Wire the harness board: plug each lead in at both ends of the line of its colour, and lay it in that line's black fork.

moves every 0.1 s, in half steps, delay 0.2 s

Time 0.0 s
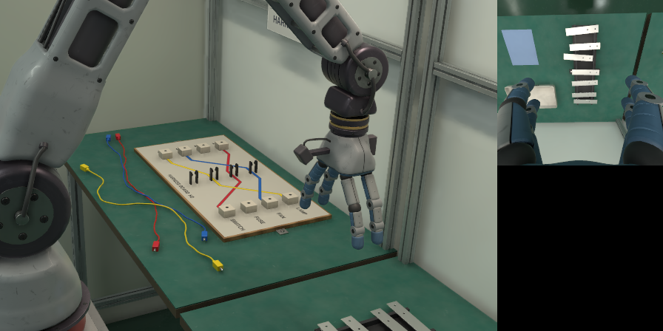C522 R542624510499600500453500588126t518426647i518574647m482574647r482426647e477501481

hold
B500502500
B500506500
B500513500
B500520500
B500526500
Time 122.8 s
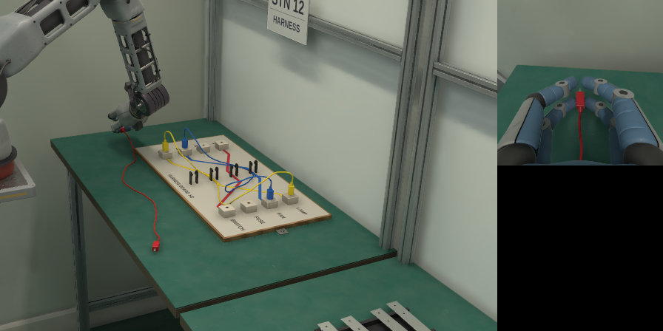C522 R414677769456562565582498558004t518490647i518509646m482513648r482486648e413557694

R557458496472494474500
R561466497474494474500m500492497r500508497
R563472495474492474500r500509497
R565478496472492474500m500492496r500509496
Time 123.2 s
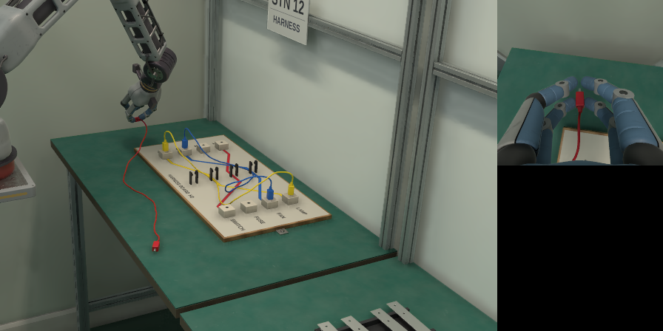C522 R425670767465579551579495561004t518490647i518509646m482513648r482486648e409547690

R567480496472494474500m500491496r500510496
R567486496472494474500m500491496
R568490494472494474500m500490496r500511496
R570496492472494472500
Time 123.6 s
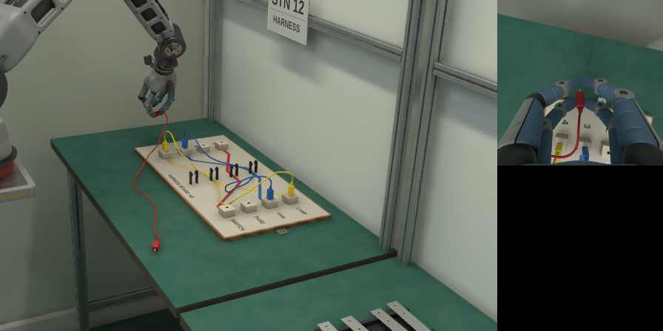C522 R442666765482594528574494567004t518490647i518509646m482513648r482487648e408547690

R570498490472494472500m500489495r500512495
R570502492472494474500
R570504492472494474500m500488495r500513495
R570508490472492474500m500488495
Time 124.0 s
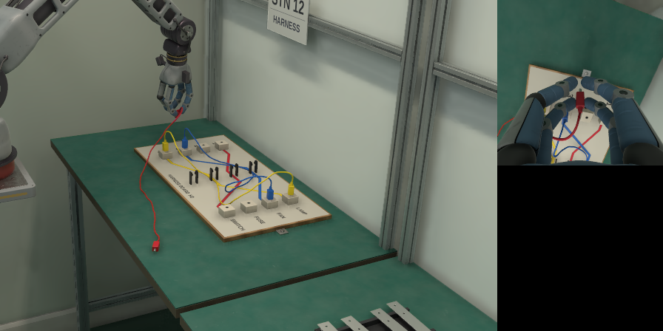C522 R456665763498599510570494571004t518490647i518509646m482512647r482487648e409552694

R570512490472492474500r500513495
R568518490470494473500m500487495r500514494
R564520489470494473500
R556520490474494474500m500486494r500515493
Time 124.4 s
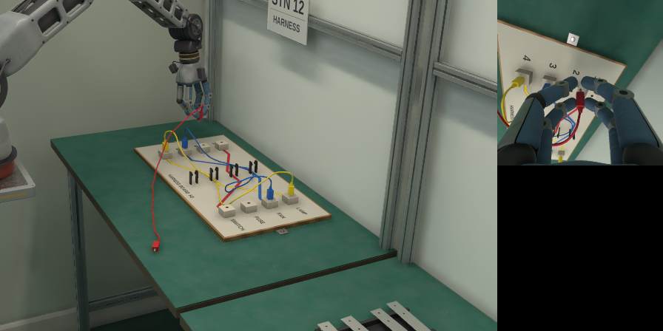C522 R473668760520597487565497576004t518490647i518509646m482512647r482487647e411563700

R546520493477494476500
R531518494480496483500m500485494r500516494
R519514497486498488500r500516494
R508508499493498493500m500484493r500516493
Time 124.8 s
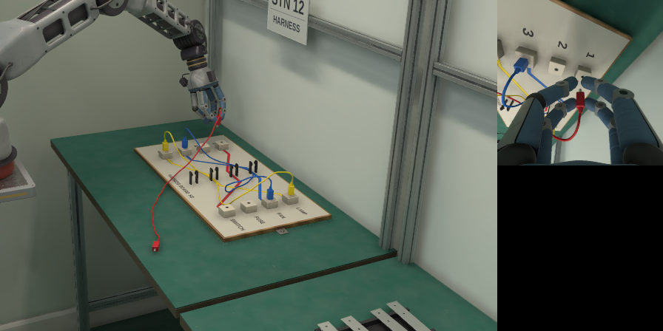C522 R483671758534590473563500578004t518490647i518509646m482512647r482488647e412575705

R502502500
Rm500483493r500517492
hold
Rr500518492
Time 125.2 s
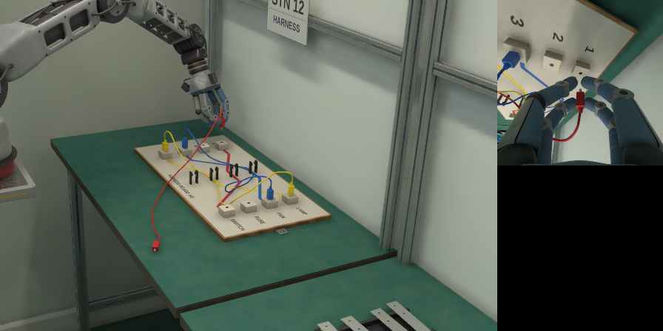C522 R484672758536589471562500579004t518490647i518509646m482512647r482488647e412577706

R500506500498500498500m500482493
R500514500m500482492
R500526500498500498500m500481492r500519492
R502536500498500498500r500519491
R502538500m500480491
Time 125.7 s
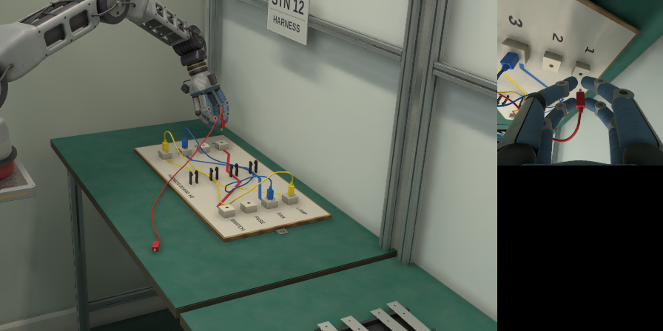C522 R484675758537588470562500578004t518490647i518509646m482513647r482488647e412579706

R500530500r500520491
R500518500
R500508500m500479491
Rm500479490r500521490
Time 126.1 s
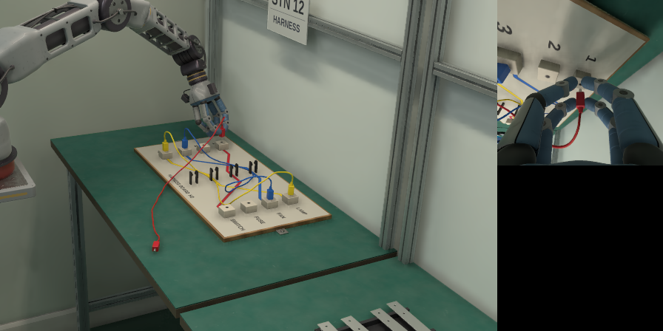C522 R484681758538588470562500579004t518490647i518509646m482512647r482488647e412584708

Rm500478490
hold
R500502500r500522490
R500504500m500477489
R498506500r500522489
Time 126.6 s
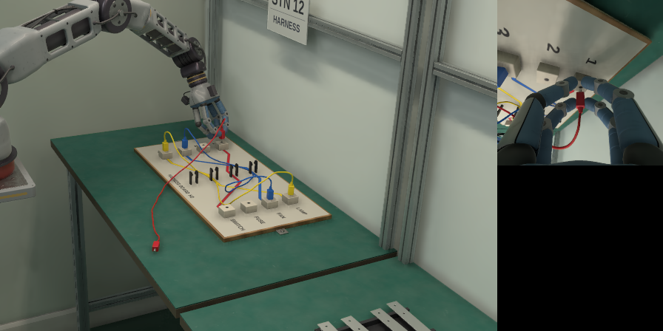C522 R484681758538588470562500579004t518490647i518509646m482512647r482488647e413584708

R498508500r500523489
R500510500m500476489
R502512500
R502516498m500476488
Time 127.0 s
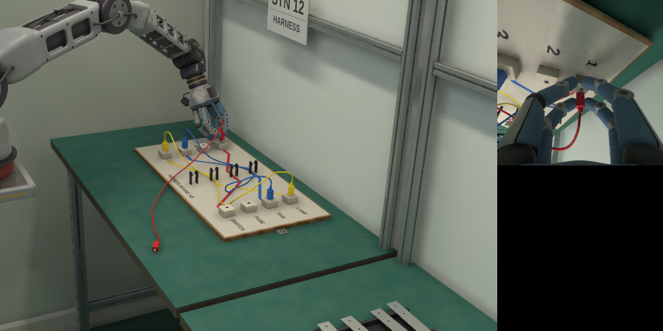C522 R484682758538588470562500579004t518490647i518509646m482512647r482488647e413585708

R500518498r500524488
R501518496m500475488
R503522496
R503524496r500525488
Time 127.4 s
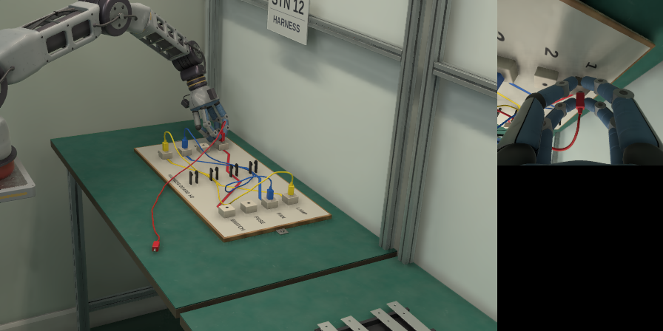C522 R484684758538587470562500579004t518490647i518509646m482512647r482488647e413586708

R503522496m500475488
R503526494r500525488
R503530494m500474488r500526488
R503534492
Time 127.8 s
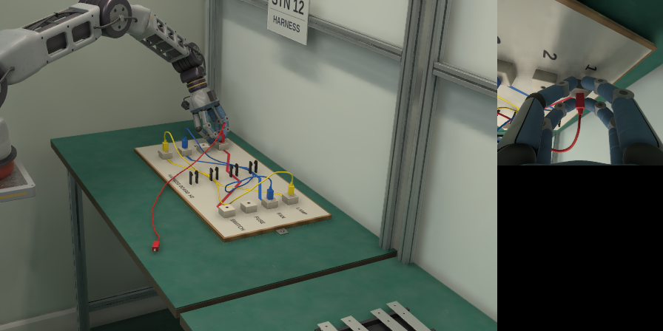C522 R484685758539587470562499579004t518490647i518509646m482511646r482488646e413587708

R502502500500500500500
Rr500527489
hold
R502506498r500529487
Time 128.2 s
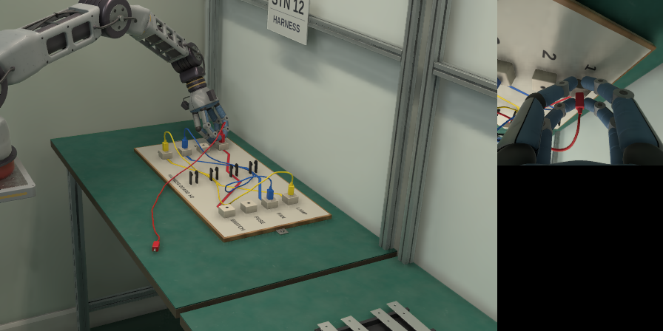C522 R484685758540586469562499578004t518490647i518509646m482511647r482487647e412587709

hold
Rm500474488
Rr500530486
R502502498
R500496498m500474487r500531485
hold
R502496500
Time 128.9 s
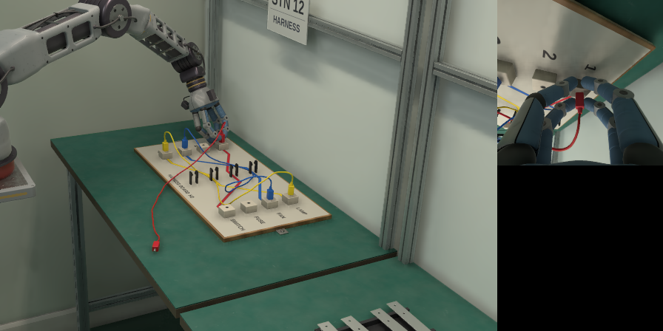C522 R484684758539587469562500578004t518490647i518509646m482512648r482488648e412586708

Rm500472486r500530484
R502498500m500472485r500531483
Ri500501501
R502500500t500497500i500504501m500475486r500527484
R502502500t500493500i500508501m500479487r500523485
R502504500t500490500i500510500m500484488r500519486
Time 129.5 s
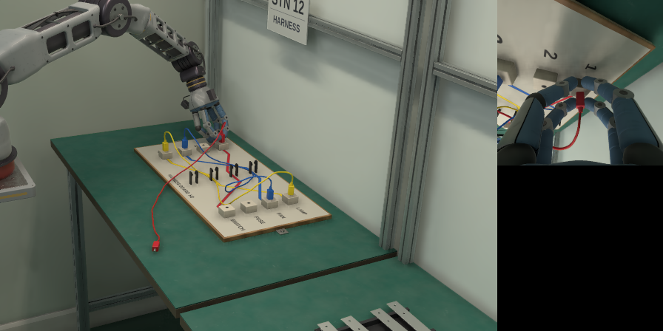C522 R484684758539587470562500578005t518489647i518510647m482512648r482488648e412586708

Rt500489500i500512500m500489489r500514488
Rt500489500i500512500m500495492r500508491
Rm500498494r500505493
Rm500500496r500502495
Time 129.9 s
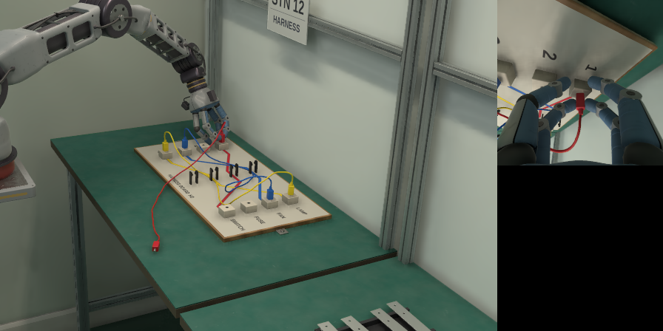C522 R484685758539587470562500578030t518476647i518523647m482513643r482488643e413587708

Rt500496500m500502499r500500498
R495492503t500496500m500504501r500498500
R493490505t500496500m500507503r500496502
R489484506m500511505r500494502
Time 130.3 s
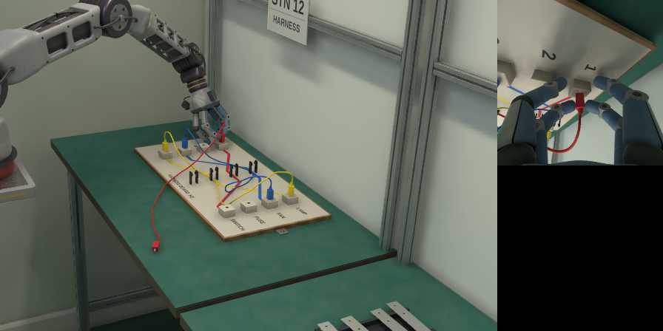C522 R484684759539587470562499578039t518472647i518528647m482516641r482485641e412587708

R484476510498498502500t500501500m500510505r500490504
R479460505497496506500r500490504
R478448499495492509500m500504502
R480438483492486515500r500496502
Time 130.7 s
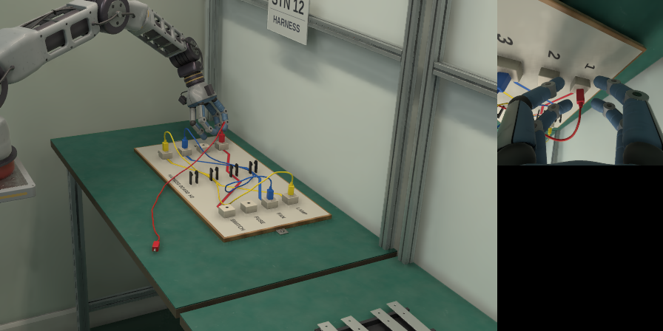C522 R481679760538587470561501579040t518472647i518528647m482526646r482476645e411583709

R483434465489480521500m500501500
R484432443488478525500
R482440429488476527500
R484448417488476527500
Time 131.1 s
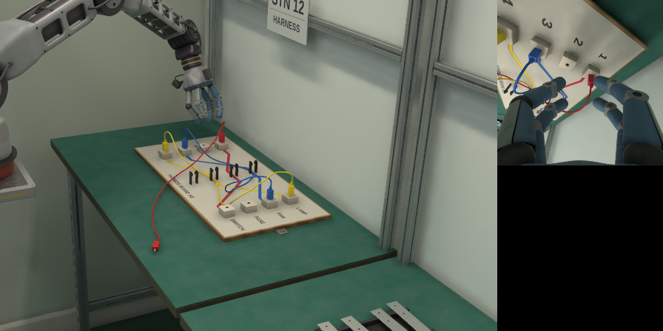C522 R476665753530590468548515586039t518472647i518528647m482528647r482472646e410568703

R483456413486476528500
R485464409486476528500
R485472407486476526500
R486474405486476526500
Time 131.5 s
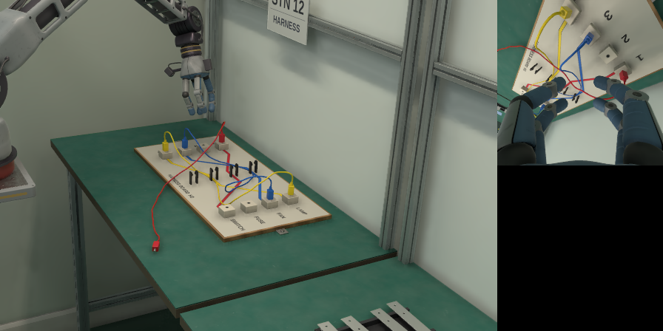C522 R472656734518592464527530591039t518472647i518528647m482528646r482472647e410552693

R486478405486476526500
R486482405486476526500
R486484403486476528500
R488488403486476528500
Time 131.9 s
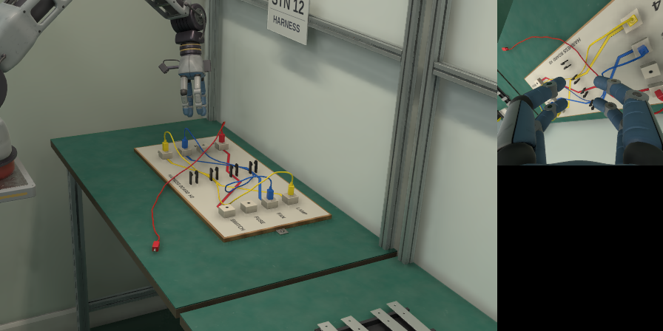C522 R468650711506590457499543590039t518472647i518528647m482528646r482472647e411542683

R488490403486476526500
R488492405486476526500
R488494405486476526500
R490498403486476526500
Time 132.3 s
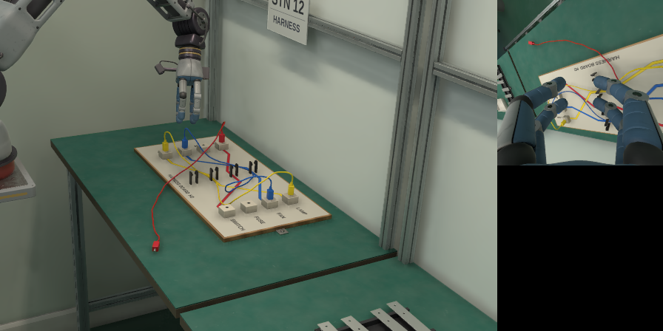C522 R465648690497586449474549583039t518472647i518528647m482528646r482472647e412536674

R490500403486476526500
R490502405486476526500
R490504405486474526500
R490506405486474526500
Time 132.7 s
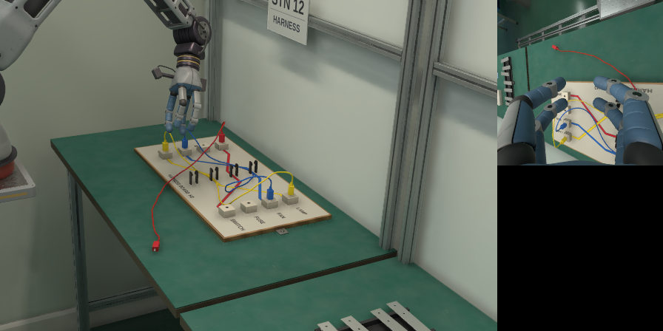C522 R462648669490579440450549572039t518472647i518528647m482528646r482472647e414533667

R490510405486476526500
R489514407486476526500
R491516408486476526500
R491520410486476526500
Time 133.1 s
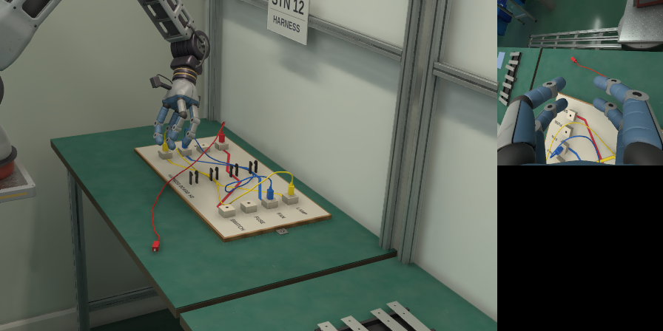C522 R460650648487571430429542556039t518472647i518528647m482528646r482472647e417532662

R491524410486474526500
R491530412486474526500
R491534414488476527500
R492540420488476527500
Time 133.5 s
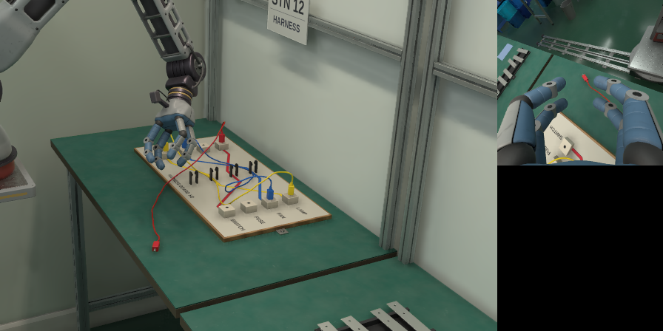C522 R458655630488562423414533540039t518472647i518528647m482528646r482472647e423535657

R493546424486474524500
R494554434486474526500
R496560447488476527500
R496558461488478525500
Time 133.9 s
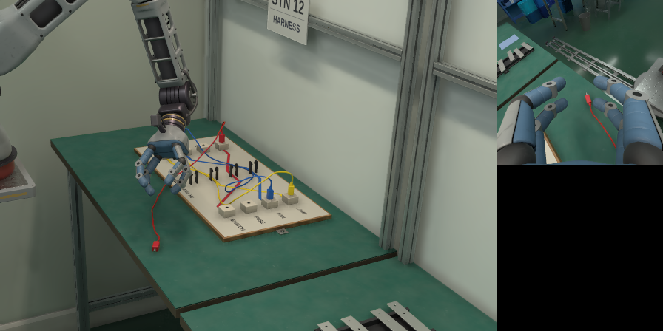C522 R457666612492551414403515518039t518472647i518528647m482528646r482472647e432543655

R498552473491480521500
R498540486494484515500
R499526492495490509500
R501514496497494506500
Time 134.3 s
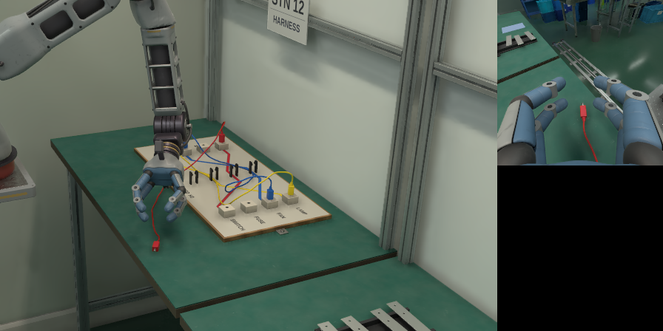C522 R456676607497545411400501504039t518472647i518528647m482528646r482472647e440555656

hold
R500500500
hold
Rt500501500i500498499
R500502500t500504500i500495499m500496500r500504500
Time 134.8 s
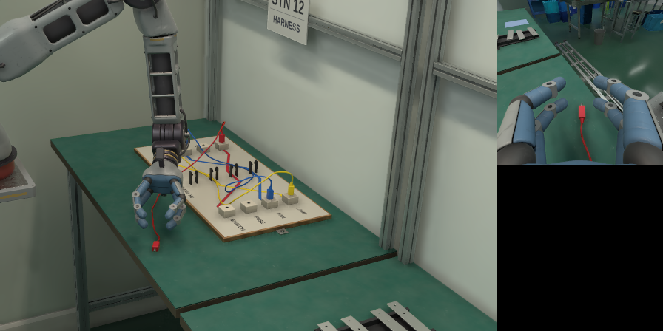C522 R457677607497544410400500503039t518473647i518527647m482528646r482472647e441557657

R500506500t500505500i500494500m500495500r500505500
R498514500t500505500r500505500
R498522502t500504500i500497500m500495500r500505500
R498528502t500505499i500493498m500493498r500507498
R498530502t500501500i500499500m500500501r500501500
